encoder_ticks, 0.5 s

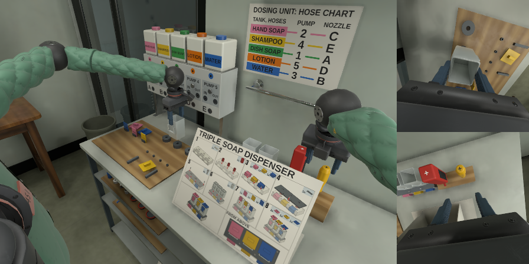R joints 90 65 -87 114 -103 80 -131, 766 -370 258, 33 1 -94, 1 -100 -1, 57. L joints 96 50 -103 104 91 -81 -37, 779 264 162, 0 1 -100, -100 0 0, 55. Torso joints 617. Base. Camera 163 -458 669, 62 58 -52, 68 -73 0
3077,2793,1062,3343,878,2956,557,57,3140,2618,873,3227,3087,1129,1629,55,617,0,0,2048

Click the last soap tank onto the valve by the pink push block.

3078,2794,1063,3344,878,2957,558,57,3127,2471,889,3193,3094,1133,1754,45,616,0,0,2048
